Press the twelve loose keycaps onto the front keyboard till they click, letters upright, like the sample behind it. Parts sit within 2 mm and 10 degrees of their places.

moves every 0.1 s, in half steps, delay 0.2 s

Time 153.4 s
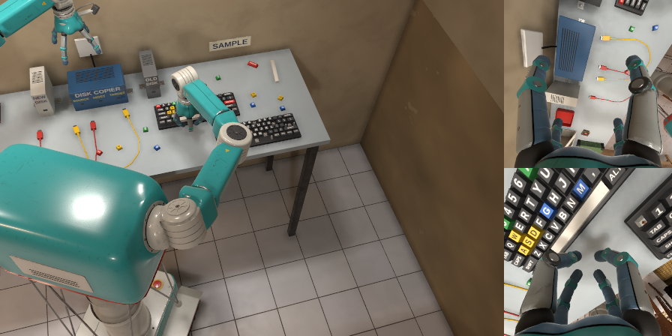C556 R455829513500600500528500404030t500478623i522500623m500521623r479500623e494773453 L370768539500600500597500475126t500573623i573500623m500427623r427500623e319734491

R433496497500422500500
R435496496500424500500
R433498497500422500500
R434498499500422500500
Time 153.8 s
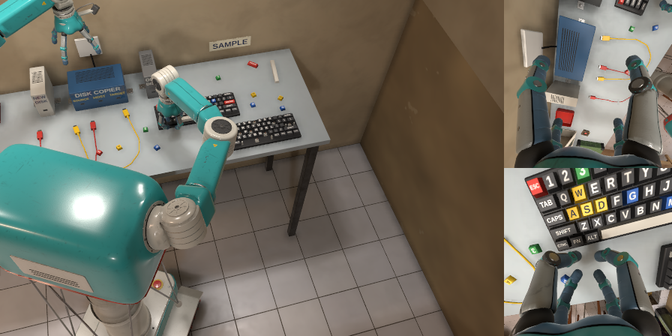C556 R440829514500600500577500436030t500478623i522500623m500521623r479500623e484771456 L370768539500600500597500475126t500573623i573500623m500427623r427500623e319734491

R437498498500426500500
R441496496500430500500
R450496497500442500500
R463496499502456499500
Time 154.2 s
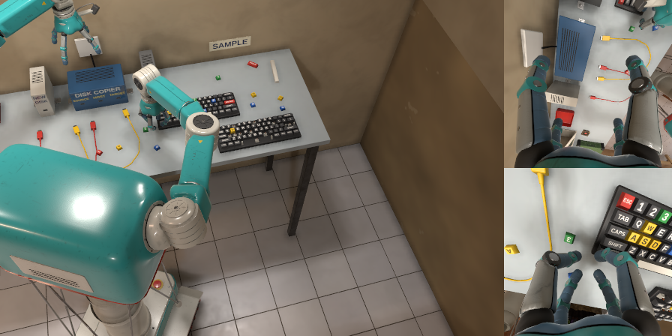C556 R426830514500600499599500488030t500478623i522500623m500521623r479500623e472770458 L370768539500600500597500475126t500573623i573500623m500427623r427500623e319734491

R480498499503474501500
R491498499501488502500
hold
hold
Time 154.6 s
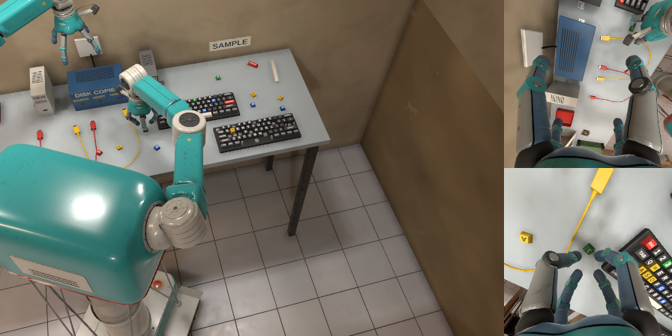C556 R418829514500600500598500522030t500478623i522500623m500521623r479500623e464769458 L370768539500600500597500475126t500573623i573500623m500427623r427500623e319734491

hold
hold
hold
R498518501
R496538501500502500500
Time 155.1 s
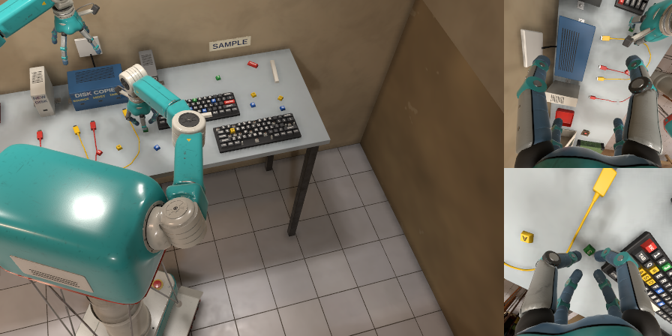C556 R417830514500600500597500524030t500478623i522500623m500521623r479500623e464769458 L370768539500600500597500475126t500573623i573500623m500427623r427500623e319734491

R496544501
R500538500
R500524500
R500510500
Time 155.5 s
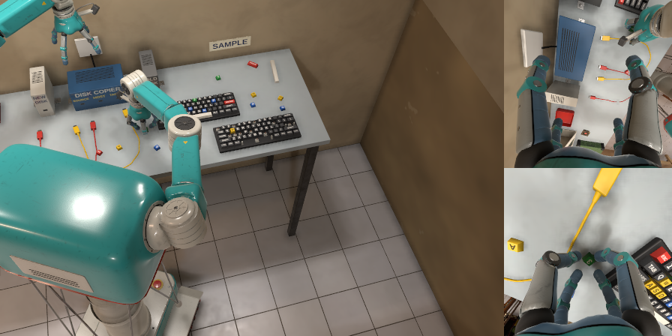C556 R417838514499600500597501523030t500478623i522500623m500521623r479500623e461772458 L370768539500600500597500475126t500573623i573500623m500427623r427500623e319734491

R499504498
hold
R499502498500502500500
Rr499500500
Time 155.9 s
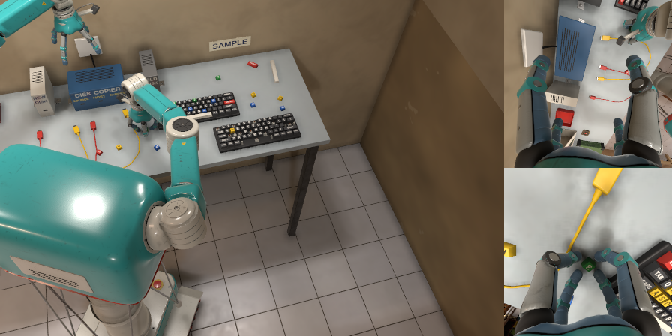C556 R417840515500600500597500523030t500478623i522500623m500521623r479500623e459774457 L370768538500600500597500475126t500573623i573500623m500427623r427500623e319734491

Rm500501500
Rt500504500i496500500m500496500r504500500
Rt500510500i490500500m500493500r510500500
Rt500502499i497500499m500497499r502500499
Rt500505498i492500497m500492497r507500497
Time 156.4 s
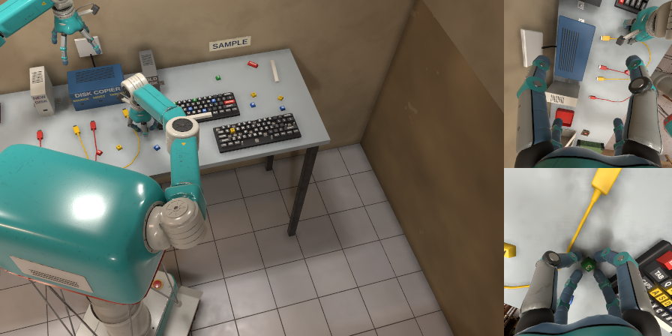C556 R417840515500600500598500522029t500479623i521500623m500521623r479500623e459774457 L370768538500600500597500475126t500573623i573500623m500427623r427500623e319734491

Rt500504498i493500497m500492497r507500497
Rr506500498
Rm500496499r504500499
hold
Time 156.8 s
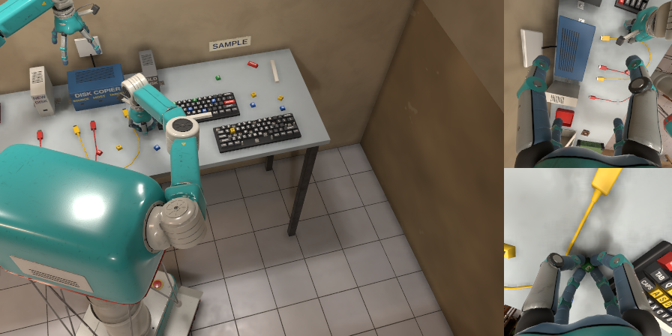C556 R417840515500600500598500522014t500486621i513500621m500513621r487500621e459774457 L370768539500600500597500475126t500573623i573500623m500427623r427500623e319734491

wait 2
R499478498
R501458497
R506448498500506500500
R515450499500516500500
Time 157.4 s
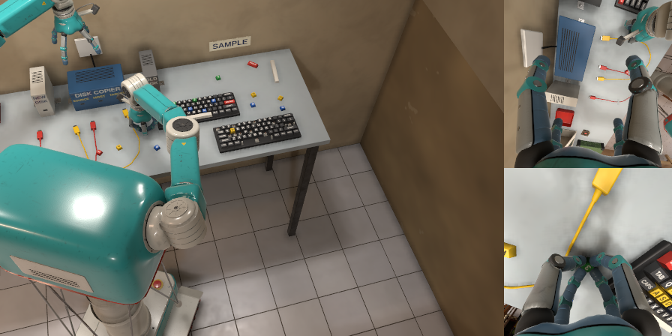C556 R417839515500600500598500522012t500487622i512500621m500512621r487500621e460774457 L370768539500600500597500475126t500573623i573500623m500427623r427500623e319734491

R532468501500538500500e535496502
R552486502500560500500
R567496503500576500500
R573496503500582500500
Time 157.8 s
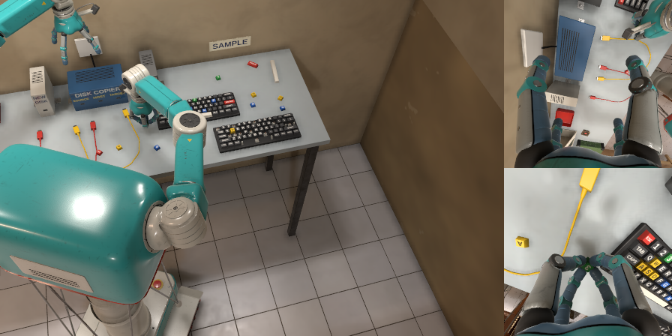C556 R421830515500600500600500507012t500487622i512500621m500512621r487500621e466770458 L370768538500600500597500475126t500573623i573500623m500427623r427500623e319734491

R573498503500584500500
R573496503500586500500
R573496503500586500500
R574496505500586500500
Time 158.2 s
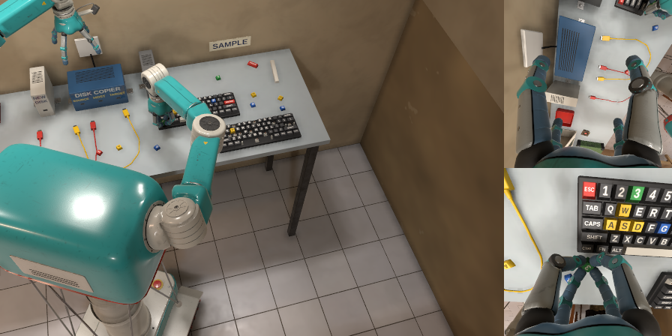C556 R436830516500600500587500450012t500487622i512500621m500512621r487500621e479771457 L370768539500600500597500475126t500573623i573500623m500427623r427500623e319734491

R573498503500586500500
R575498502500588500500
R573498503500586500500
R574498505500586500500
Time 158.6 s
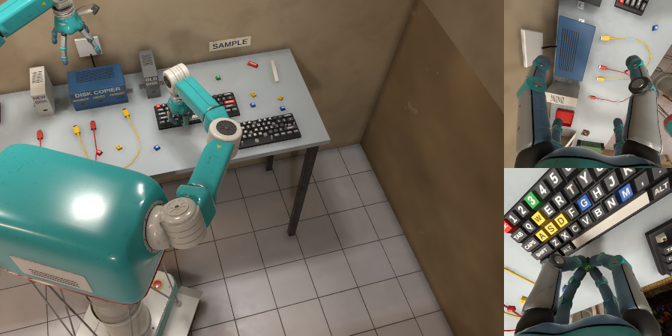C556 R452830516500600500538500408012t500487622i512500621m500512621r487500621e490772454 L370768539500600500597500475126t500573623i573500623m500427623r427500623e319734491

R574496505500586500500
R573496503500586500500
R573498503500586500500e528512483
R573498503500584500500e525510487
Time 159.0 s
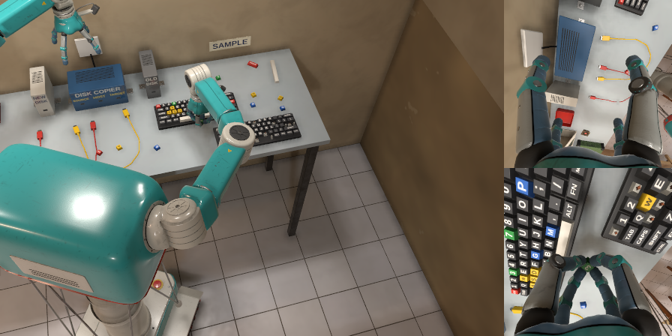C556 R469830517500600500474500403012t500487622i512500621m500512621r487500621e498772451 L370768539500600500597500475126t500573623i573500623m500427623r427500623e319734491

R572498503500582500500
R567496503502578499500
R554496501500564500500
R539496501500546500500
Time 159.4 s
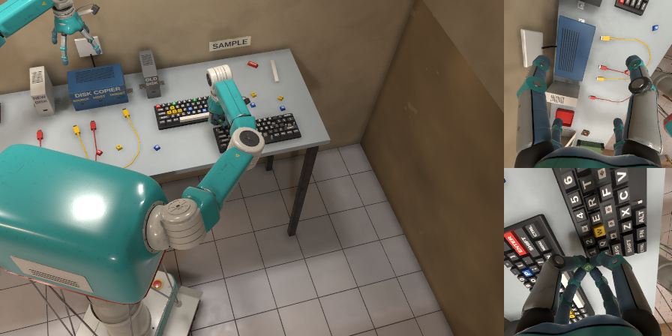C556 R485830518500600500422499438012t500487622i512500621m500512621r487500621e504774448 L370768539500600500597500475126t500573623i573500623m500427623r427500623e319734491

R523498500500528500500
R512504498500514500500
R504508499
R499508498
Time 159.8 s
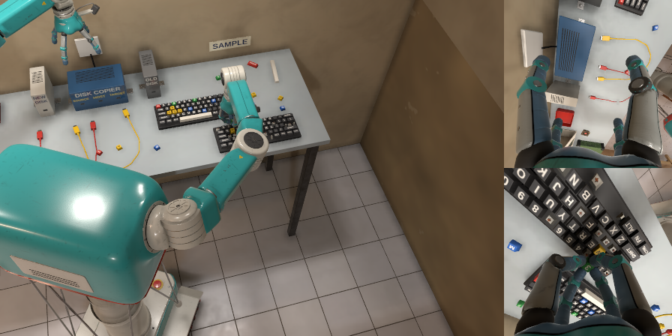C556 R494830518500600500404500471012t500487622i512500621m500512621r487500621e506773447 L370768539500600500597500475126t500573623i573500623m500427623r427500623e319734491

R497506499
R499502498
hold
R499498498
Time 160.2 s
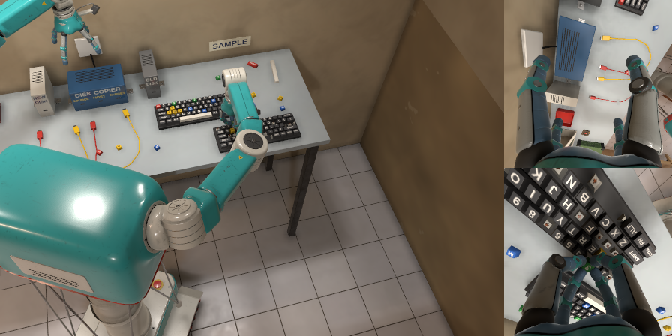C556 R495832518500600500404500473012t500487622i512500621m500512621r487500621e506774447 L370768539500600500597500475126t500573623i573500623m500427623r427500623e319734491

hold
hold
R501502497t500501499i498500499m500498499r502500499
R501504497t500499500i499500500m500499500r501500500
R501502497t500498500i502500500m500502500r498500500
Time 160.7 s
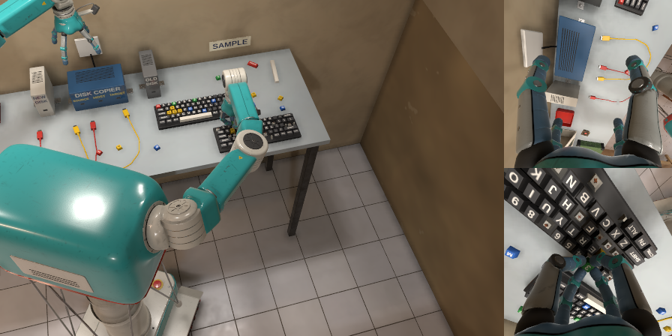C556 R495832518500600500404500472012t500487622i512500621m500512621r487500621e506774447 L370768539500600500597500475126t500573623i573500623m500427623r427500623e319734491

hold
R499498498
Rt500499500i501500500m500501500
Rt500498501i503500501m500503501r498500501
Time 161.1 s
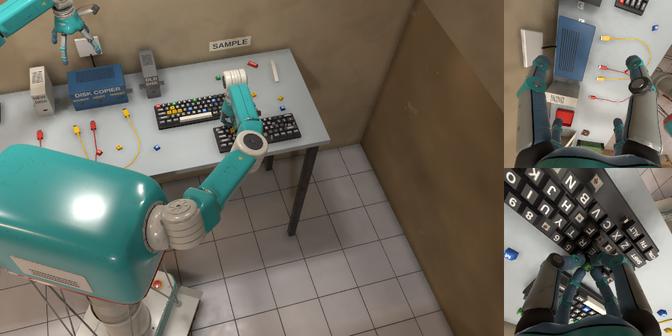C556 R495833518500600500404500472015t500485622i514500622m500514621r486500621e506775447 L370768539500600500597500475126t500573623i573500623m500427623r427500623e319734491

hold
Rt500498501m500502501
Rt500498501
R500496500t500501501i498500501m500498501r502500501
R499492498t500503501i497500501m500497501r503500501
R497488499m500496501
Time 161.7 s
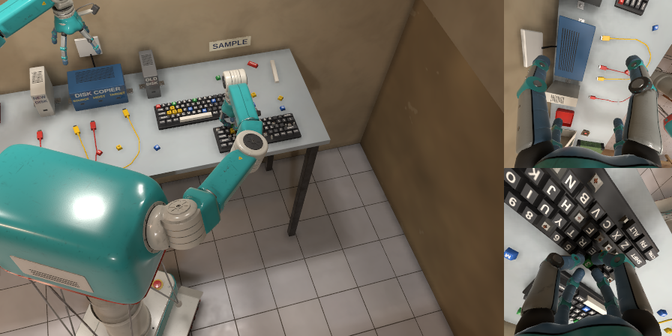C556 R495833518500600500404500472019t500484622i516500622m500516622r484500622e506775447 L370768538500600500597500475126t500573623i573500623m500427623r427500623e319734491

Rt500505500i495500500m500495500r505500500
R499492498t500505500i495500500m500495500r505500500
R499496498t500505500i495500500m500494500r505500500
Rt500505500i495500500m500494500r505500500
